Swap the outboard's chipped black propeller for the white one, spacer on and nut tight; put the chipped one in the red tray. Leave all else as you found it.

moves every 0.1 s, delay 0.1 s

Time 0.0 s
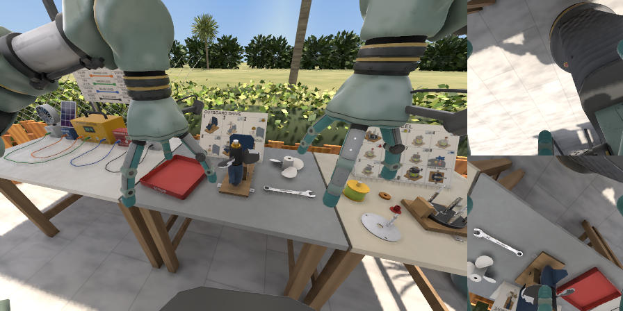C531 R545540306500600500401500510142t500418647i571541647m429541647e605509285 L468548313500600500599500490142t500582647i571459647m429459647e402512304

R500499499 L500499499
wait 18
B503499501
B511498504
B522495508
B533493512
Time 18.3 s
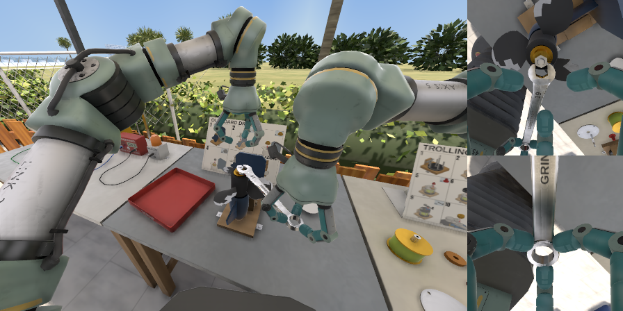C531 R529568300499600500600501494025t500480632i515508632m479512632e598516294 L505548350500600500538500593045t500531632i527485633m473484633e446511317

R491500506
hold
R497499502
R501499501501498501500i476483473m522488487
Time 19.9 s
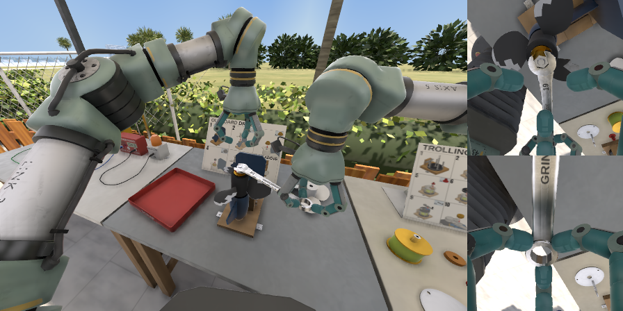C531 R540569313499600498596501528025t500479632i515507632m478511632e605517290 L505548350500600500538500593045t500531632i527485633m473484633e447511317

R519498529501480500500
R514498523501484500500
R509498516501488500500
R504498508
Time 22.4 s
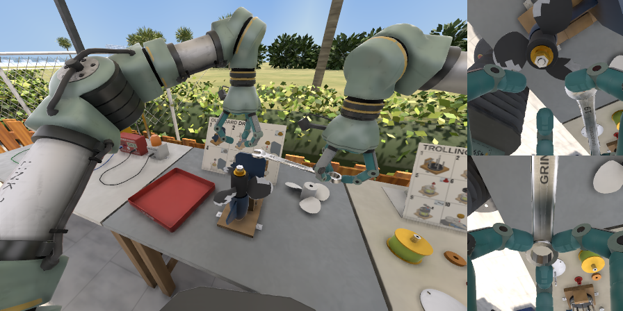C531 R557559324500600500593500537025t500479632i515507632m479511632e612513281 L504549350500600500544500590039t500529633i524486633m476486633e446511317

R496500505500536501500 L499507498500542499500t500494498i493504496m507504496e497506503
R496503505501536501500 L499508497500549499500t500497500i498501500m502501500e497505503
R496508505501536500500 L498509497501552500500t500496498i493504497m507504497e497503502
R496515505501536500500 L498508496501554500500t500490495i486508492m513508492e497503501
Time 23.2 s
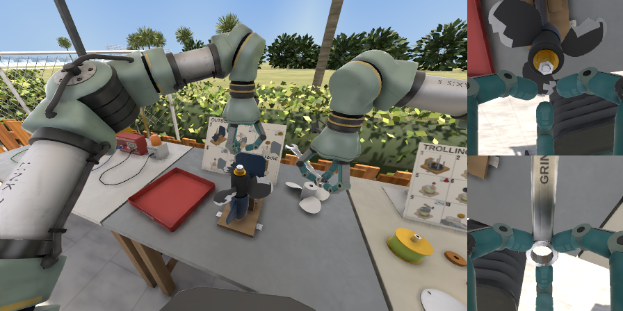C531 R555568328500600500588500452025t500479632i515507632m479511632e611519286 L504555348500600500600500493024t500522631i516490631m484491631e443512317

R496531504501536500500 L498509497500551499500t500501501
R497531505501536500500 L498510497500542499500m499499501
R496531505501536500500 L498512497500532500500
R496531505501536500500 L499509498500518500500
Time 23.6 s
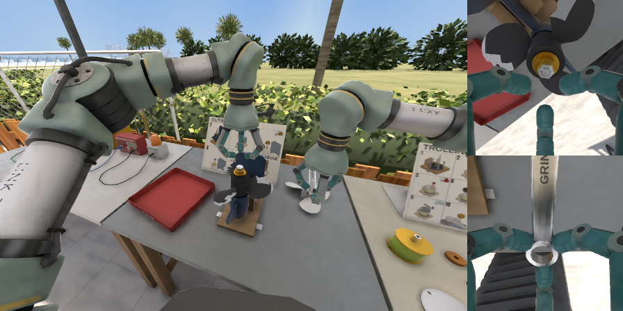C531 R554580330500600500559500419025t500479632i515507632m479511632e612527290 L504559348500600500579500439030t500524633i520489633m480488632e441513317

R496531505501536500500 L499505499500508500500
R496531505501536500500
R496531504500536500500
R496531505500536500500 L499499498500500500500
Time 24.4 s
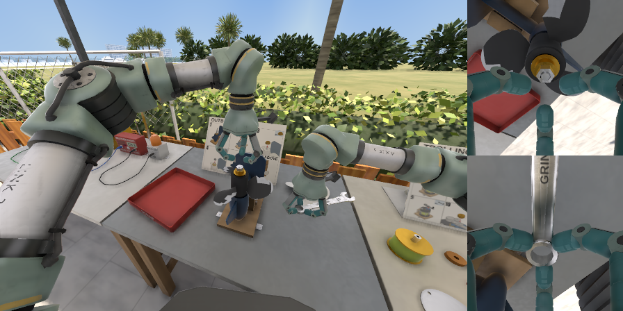C531 R552603334500600500474500403025t500479632i515507632m479511632e612546296 L504561348500600500571500430031t500524633i520489633m480488633e441514318

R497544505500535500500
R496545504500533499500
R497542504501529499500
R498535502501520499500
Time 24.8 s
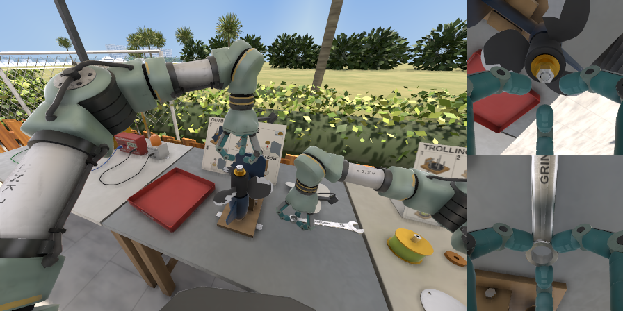C531 R551619337500600500437500423025t500479632i515507632m479511632e610558298 L504561348500600500572500430031t500524633i520489633m480488633e441514318

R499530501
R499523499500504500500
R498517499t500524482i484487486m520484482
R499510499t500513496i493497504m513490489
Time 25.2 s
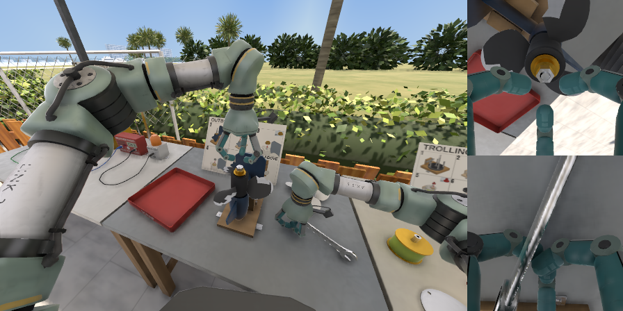C531 R551630337500600500427500432000t500490624i495496612m494505625e610567298 L504561348500600500572500430031t500524633i520489633m480488633e441514318

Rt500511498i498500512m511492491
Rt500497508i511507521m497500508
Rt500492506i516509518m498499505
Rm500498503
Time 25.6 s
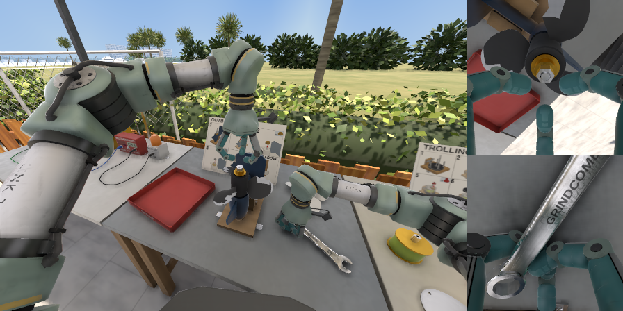C531 R551633337500600500426500432001t500491631i493496619m494506631e609568298 L504561348500600500572500430031t500524633i520489633m480488633e441514318

Rt500496500i519511511m494501500
Rt500490500i519512506m488505499
R499499499t500480499i520513502m482510499
Rt500478498i515509501
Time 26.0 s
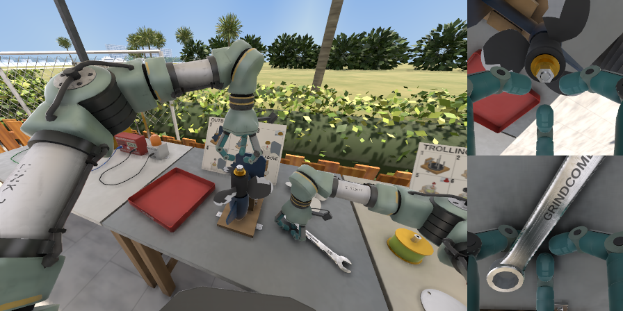C531 R551632337500600500426500432020t500480634i514508632m486509633e609568298 L504561348500600500572500430031t500524633i520489633m480488633e441514318

Rt500483498
Rm496502500
Rt500502500
Rt500508501
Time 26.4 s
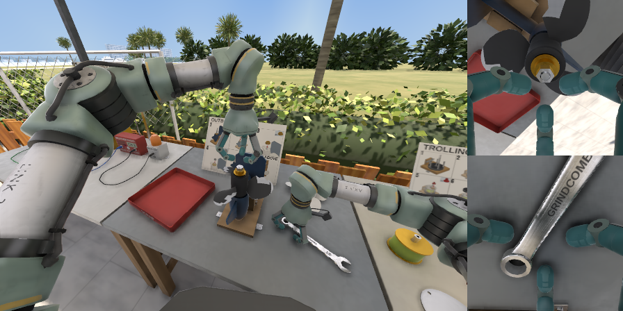C531 R551633337500600500426500432051t500460632i526515633m474515633e609569298 L504561348500600500572500430031t500524633i520489633m480488633e441514318

hold
Rt500505501
hold
hold
L499509498500499500500
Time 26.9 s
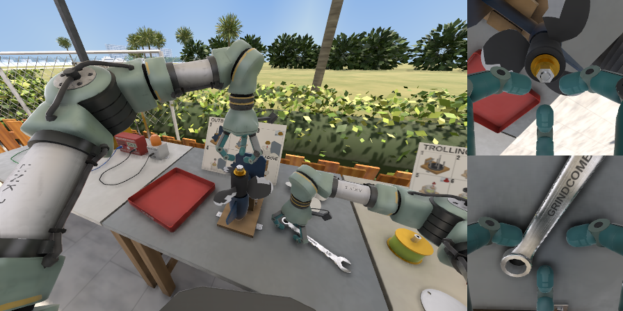C531 R551633337500600500426500432046t500468633i526515633m474515633e609569298 L504561348500600500572500430031t500524633i520489633m480488633e441514318

L499519498
L499525499500499500500
Rt500501499 L499522499
L499514499
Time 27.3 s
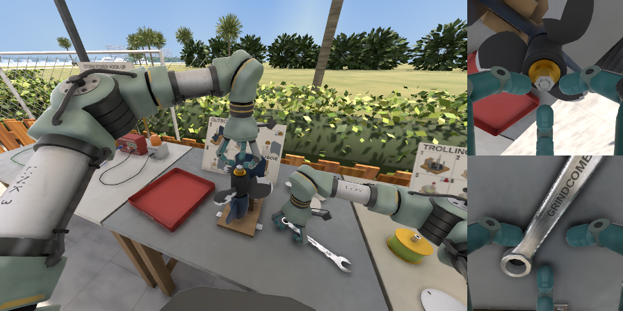C531 R551633337500600500426500432046t500468633i526515633m474515633e609569298 L504566348500600500572500431031t500524633i520489633m480488633e440517320

hold
Rt500501500
L499499498t500495500i496502500m504502500
Li491505500m509505500
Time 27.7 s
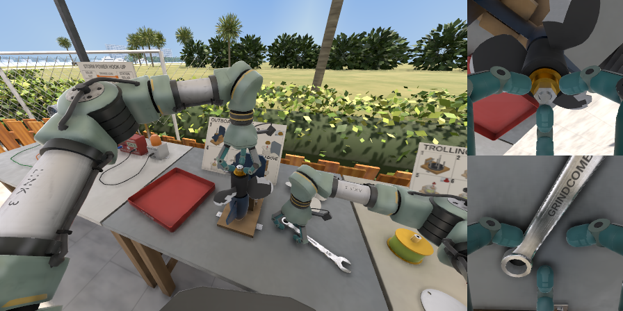C531 R551633337500600500426500432045t500469632i526515633m474515633e609569298 L504570348500600500572500431031t500524633i520489633m480488633e439520321

Lt500495500i496502500m504503500
Lt500496500i495503500m505503500
Lt500497500i499500500m500501500
Lt500496500
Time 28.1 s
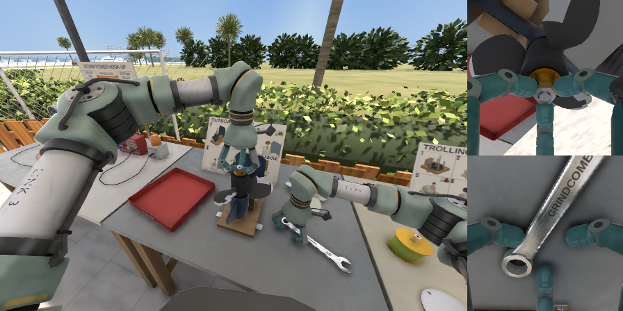C531 R551633337500600500426500432045t500469632i526515633m474515633e609569298 L504570347500600500572500431018t500518633i515492633m485491633e439520321

Lt500500499i498501499m502501499
Lt500498498i495503497m506503497
Lt500496496i491505494m509505494
Rt500499500 Lt500495496i490506493m510506493
Lt500495497
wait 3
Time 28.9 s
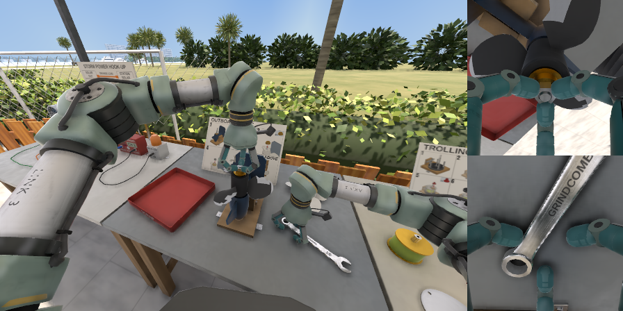C531 R551633337500600500426500432046t500469632i526515633m474515633e609568298 L504570347500600500572500431014t500515631i513493632m487493632e439520321

R500485499 L499498499500477500500
R501471500t500498502i504503504m496502504 L499498499500453500500
R504455504t500494509i511506513m489506513 L499498499500436500500
R507449509t500490512i509505511 L500498498500432500500
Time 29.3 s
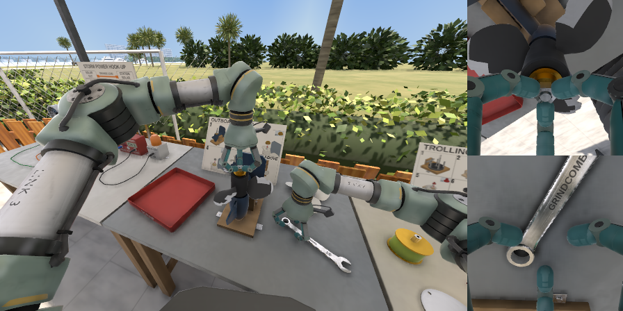C531 R552627337500600500426500432049t500467634i528517635m472516635e610566298 L504570347500600500591500459014t500515632i513493632m487493632e439520321

R514446517i506503508 L500498499500432500500e502511505
R521449524i502501502 L500498499500432500500
R529461533 L500498499500432500500
R535474541 L500498499500432501500
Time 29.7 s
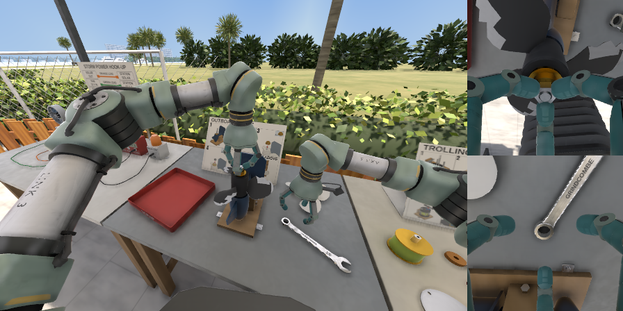C531 R557609344500600500426500432069t500459645i537521645m462522645e610554298 L504570348500600500592500539014t500515632i513493632m487493632e439524322

R539485545t500498500 L500498499500432501500
R540489547 L500498499500432501500e504512504
R539492545 L499498499500431500500
R536493542 L499498499500431500500
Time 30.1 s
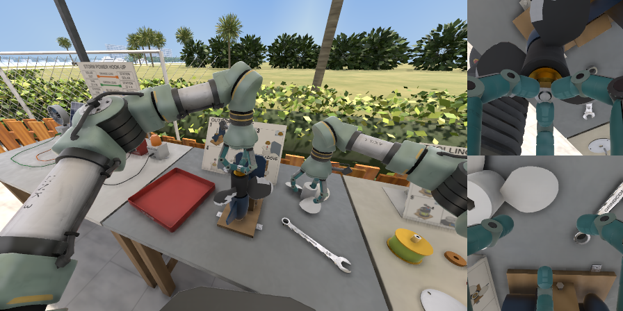C531 R571604360499600499426499432070t500457645i537522645m462522645e608548299 L504570348500600500533500595014t500515631i513493632m487493632e440526323

R530494535 L499498499500432500500
R524494528 L499498499500432501500
R514496517 L499498499500432501500
L499499499500432500500e506514505
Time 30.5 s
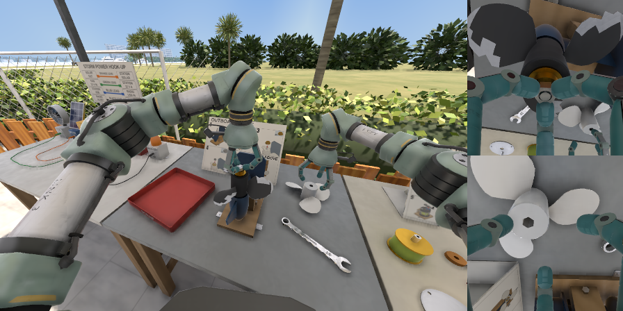C531 R582602373499600499426499432070t500457645i537522645m462522645e601546304 L504570347500600500452500587014t500515632i513493632m487493632e440530325

L499499499500432500500
L499498498500432500500e504510503
L499498498500431500500e503503501
L499498498500432500500e502499500
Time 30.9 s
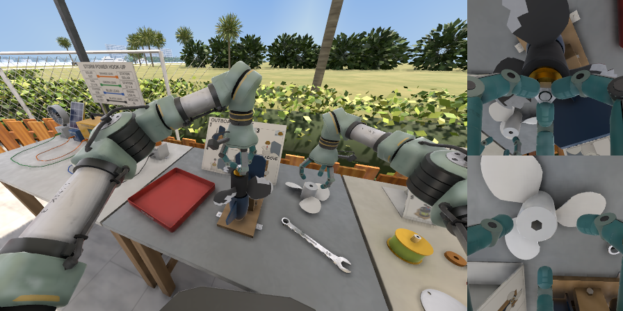C531 R583602374500600500426500432070t500457645i537522645m462522645e599546305 L504570347500600500403500523014t500515632i513493632m487493632e441535326

L499498498500432500500
L499498498500436500500t500497498i493503495m507504495
L499498498500455500500t500499500i497501499m502501499
L499498498500477500500t500501500i501500500m499500500
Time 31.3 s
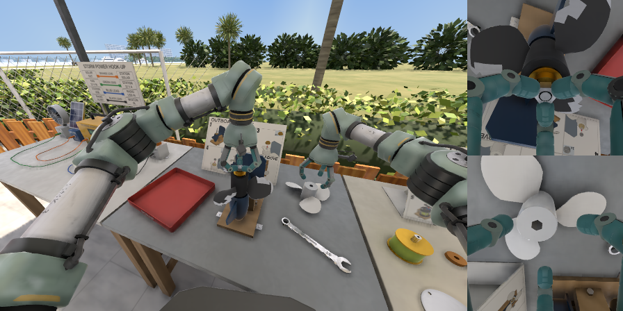C531 R583602374500600500426500432070t500457645i537522645m462522645e599546304 L504570347500600500416500445014t500516632i513493632m487493632e441535326

Lt500502500i502499500m498499500
L499499499t500503500i503498500m498499500
Lt500504499i504498499m497498499
Lt500504500i504497500m496497499
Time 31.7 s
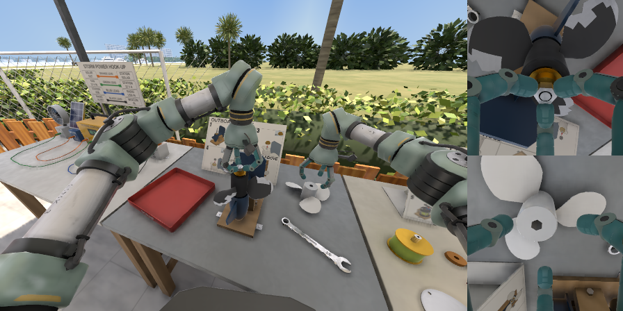C531 R583602374500600500426500432070t500457645i537522645m462522645e599546305 L504570347500600500423500436020t500518632i516492633m484491633e442536326

Lm497498500
hold
Lt500501501
L499499498500504500500
L499499498500523500500
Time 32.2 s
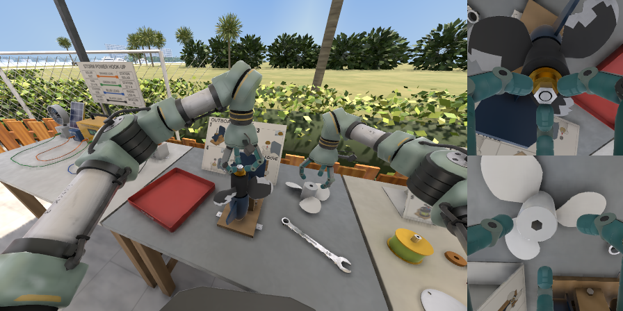C531 R583602374500600500426500432070t500457645i537522645m462522645e599546305 L504570347500600500423500436027t500522632i519489633m481489633e442536326

L499498499500545500500
L499498499500562500500
L499498499500567499500
L499499499500568499500
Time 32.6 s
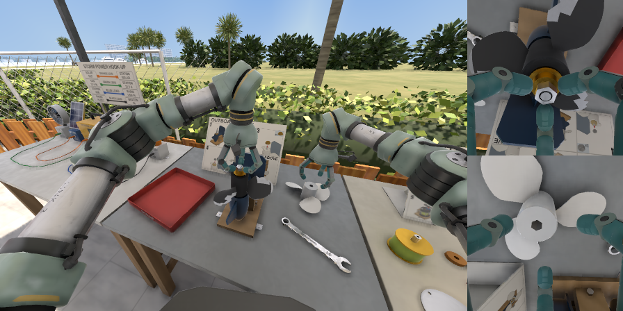C531 R583602374500600500426500432070t500457645i537522645m462522645e599546305 L504570347500600500403500475028t500522633i519489633m481489633e441533326

L499499499500568499500
L499499499500568500500
L499499499500568500500
L499498499500568500500
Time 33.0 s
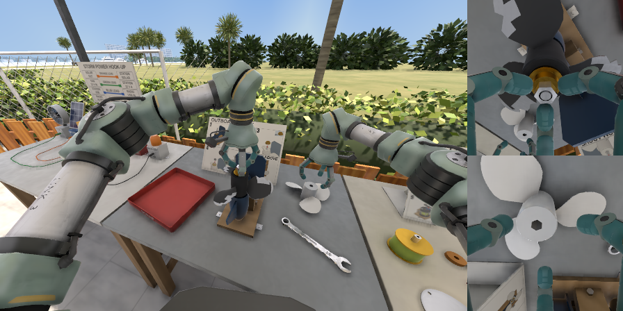C531 R583602374500600500426500432070t500457645i537522645m462522645e599546305 L504570347500600500416500555028t500522633i519489633m481489633e440528324

L499498499500569499500
L499498499500569499500
L498499499500568499500e500495498
L498499498501568500500
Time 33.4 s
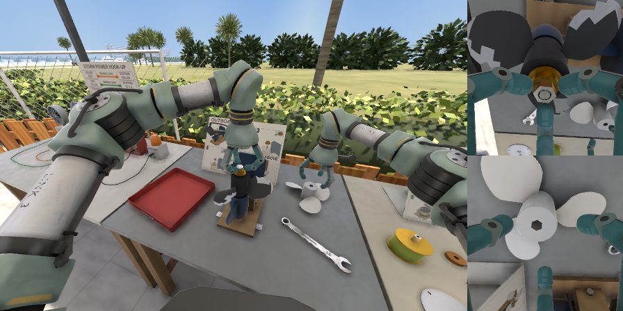C531 R583602374500600500426500432070t500457645i537522645m462522645e599546305 L504570347500600500485500599028t500522633i519489633m481489633e440524322

L499499498501568500500
L499499499500568500500
L499498499500568500500
L499499499500568499500
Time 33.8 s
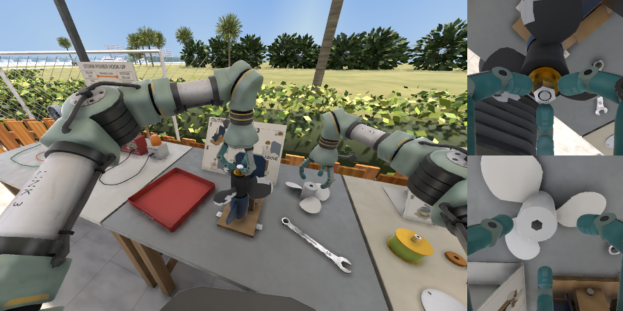C531 R583602374500600500426500432070t500457645i537522645m462522645e599546305 L504570347500600500563500578028t500522633i519489633m481489633e439521321

L499498499500569499500
L499499499500569499500
L499499499500565500500t500495500i496502500m504502500
L499499498500545500500m504503500
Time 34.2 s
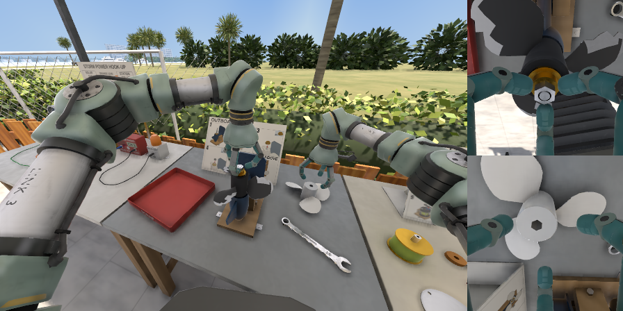C531 R583602374500600500426500432070t500457645i537522645m462522645e599546305 L504570347500600500600500505028t500522633i519489633m481489633e439518320

Lt500495500i495502500m504503500
L499499499500506500500t500496500i495503500m505503500
Lt500496500
Lt500501499i499501499m501500499
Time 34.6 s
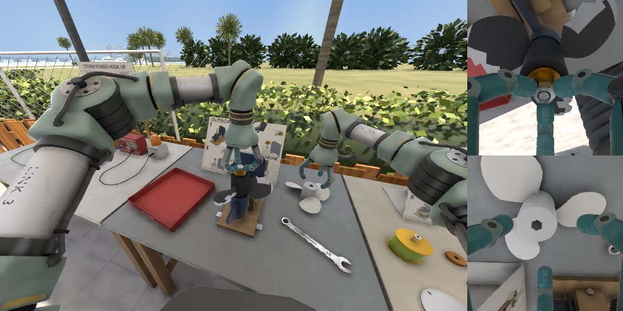C531 R583602374500600500426500432070t500457645i537522645m462522645e599546305 L504570347500600500594500466017t500516633i515491633m485492633e440517319

Lt500499498i496502497m504502497
Lt500496496i493504494m508504494
Lt500494496i491505493m510505493
Lt500495497i492505494m509505494
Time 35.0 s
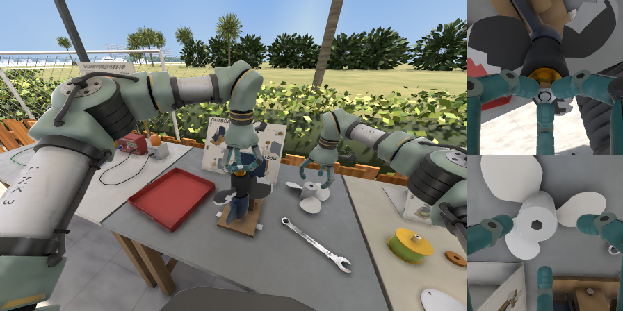C531 R583602374500600500426500432070t500457645i537522645m462522645e599546305 L504570347500600500594500466014t500515631i513493632m486493632e440517319

hold
Li492504495
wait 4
R500498498
hold
hold
hold
L499498499500477500500e501507503
L499498499500454500500
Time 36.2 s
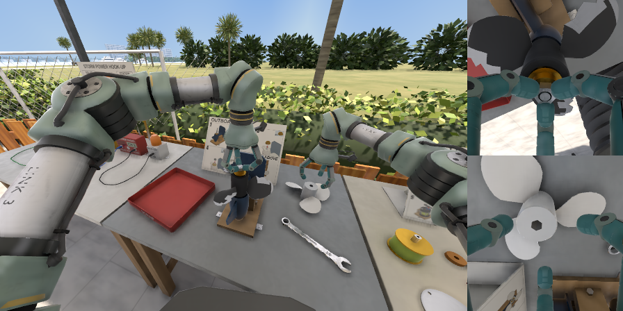C531 R583602374500600500426500432070t500457645i537522645m462522645e599546304 L504570347500600500594500466014t500515631i513493632m486493632e440517319

L499498499500436500500
L499498499500432500500
L499498498500431500500
L499498498500431500500
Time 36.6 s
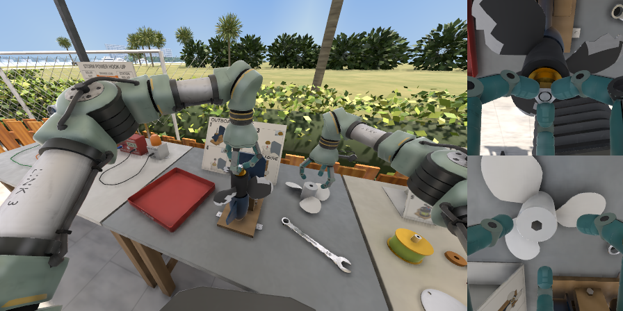C531 R583602374500600500426500432070t500457645i537522645m462522645e599546304 L504570347500600500596500529014t500515631i513493632m486493632e439520320

L499498498500432500500
L499498499500432501500e503511505
L499498498500432501500
L500499499500431500500
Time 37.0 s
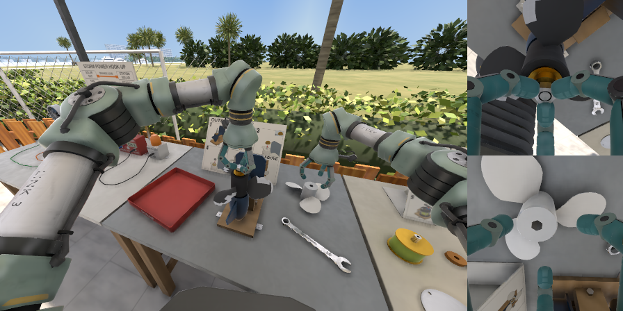C531 R583602374500600500426500432070t500457645i537522645m462522645e599546304 L504570347500600500543500590014t500515631i513493632m487493632e439522321

L500499498500431500500
L499499499500432500500
L499498499500432500500
L499498499500432500500
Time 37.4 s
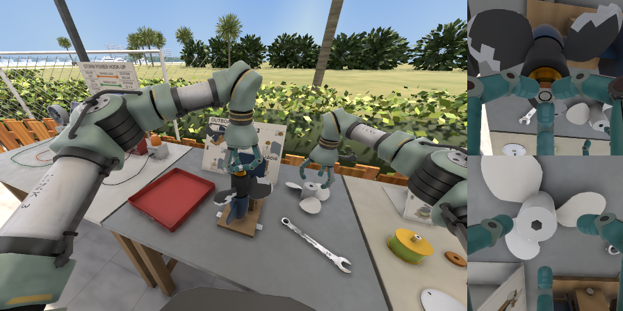C531 R583602374500600500426500432070t500457645i537522645m462522645e599546304 L504570347500600500461500592014t500515631i513493632m487493632e439526323

L499498498500431500500
L499498498500431500500e505514505
L499499499500432500500
L499499499500432500500
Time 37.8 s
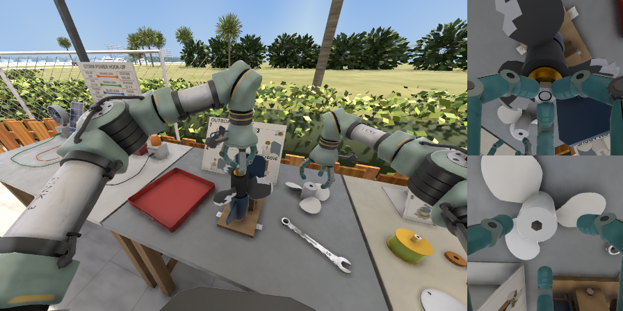C531 R583602374500600500426500432070t500457645i537522645m462522645e599546304 L504570347500600500405500533014t500515631i513493632m487493632e440529324

L499499499500432500500
L499499498500435500500t500497498i494503496m507503496
L499499498500455500500t500499500i498501499m502501499
L499498498500477500500t500501500i501500500m499500500
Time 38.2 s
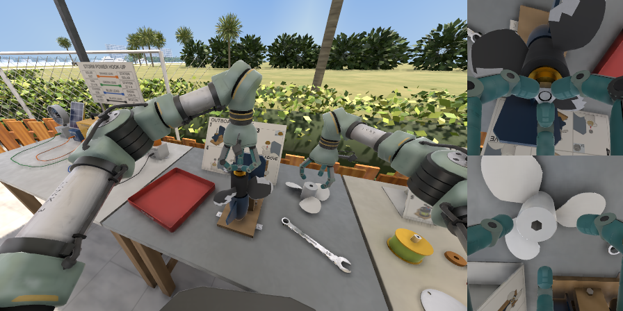C531 R583602374500600500426500432070t500457645i537522645m462522645e599546304 L504570347500600500412500452014t500515631i513493632m487493632e441534326

Lt500502500i502499500m498499500
Lt500503500i503498500m497499500
L499499499t500504500i503498500m497498500
Li503498500m497498500
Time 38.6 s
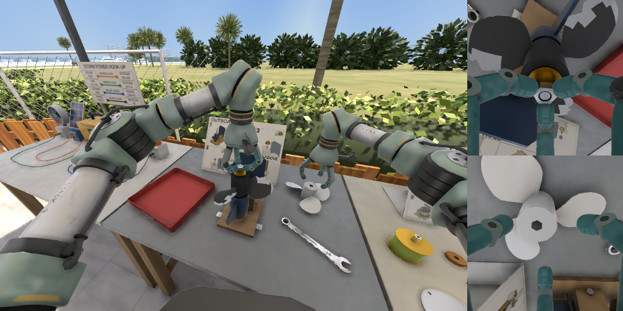C531 R583602374500600500426500432070t500457645i537522645m462522645e599546304 L504570347500600500424500436019t500517631i515492632m484491633e441534326

hold
Lt500501500
Lt500501501i501499500m499499500
L499499499500504500500
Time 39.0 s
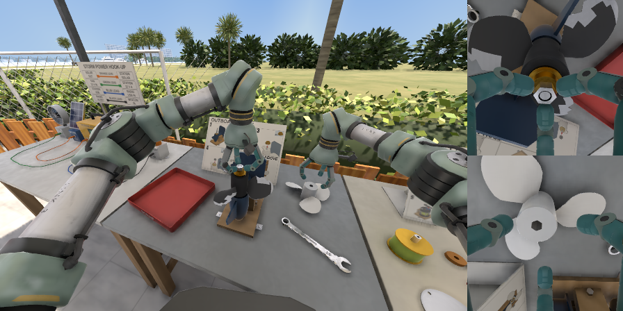C531 R583602374500600500426500432070t500457645i537522645m462522645e599546304 L504570347500600500423500436025t500521632i518490632m482490633e441534326

L499499498500524500500t500501501
L499499499500548500500
L499498499500565500500
L499498499500570500500
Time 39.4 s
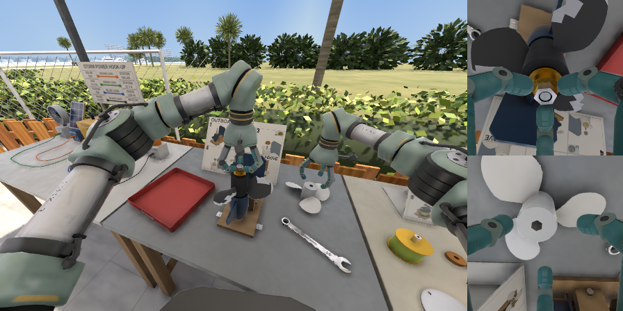C531 R583602374500600500426500432070t500457645i537522645m462522645e599546304 L504570347500600500406500466027t500522633i519489632m481489633e441533325

L499498499500571499500e499491497
L499499499500571499500
L499499499500571500500
L499499499500571500500
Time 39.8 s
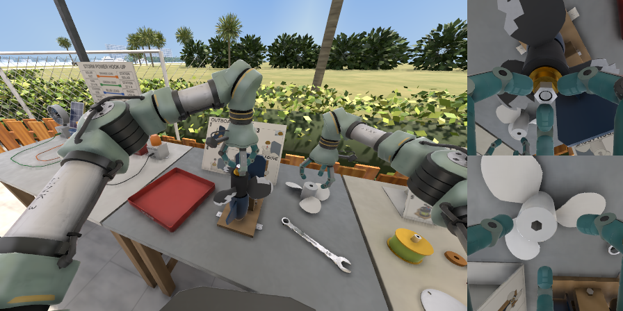C531 R583602374500600500426500432070t500457645i537522645m462522645e599546304 L504570347500600500414500550027t500522633i519489632m481489633e440529324

L499499499500571500500
L499498498500571500500
L499498499500571500500
L499498498500571499500e501495498
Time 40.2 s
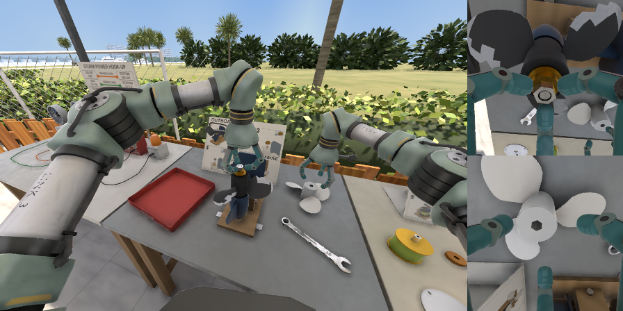C531 R583602374500600500426500432070t500457645i537522645m462522645e599546304 L504570347500600500483500598027t500522633i519489632m481489633e440524322

L499499499500571499500
L499499499500571499500
L498499499500571500500
L499499499500571500500
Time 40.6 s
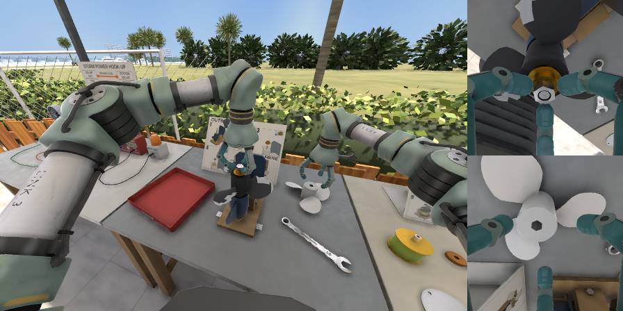C531 R583601374500600500426500432070t500457645i537522645m462522645e599546304 L504569347500600500564500577027t500522633i519489632m481489633e439521321

L499499499500571500500
L499499499500571499500
L499499498500571499500
L499498499500572499500
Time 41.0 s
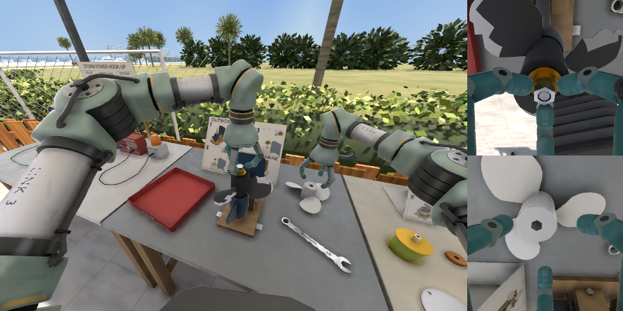C531 R583601374500600500426500432070t500457645i537522645m462522645e599546305 L504570347500600500600500500027t500522633i519489632m481489633e440518320

L499498498500572500500
L499499499500571500500
L499499498500571500500e501500500
L499499499500567499500t500495500i497502500m504502500
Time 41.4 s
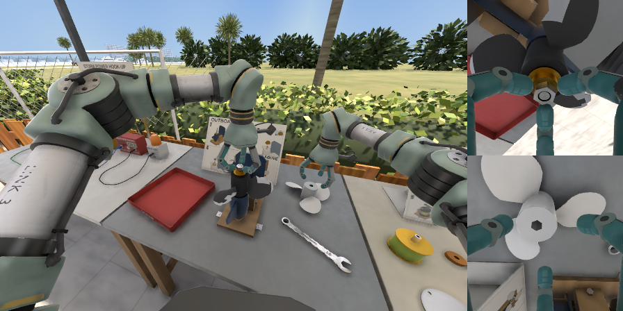C531 R583601374500600500426500432070t500457645i537522645m462522645e599546305 L504570347499600500564500424027t500522633i519489632m481489633e440516319

L499499499500547499500i496502500m504503500
L498499499500524500500t500495500m504503500
Lt500496500i496502500m504503500
Lt500499500i496502500m504502500
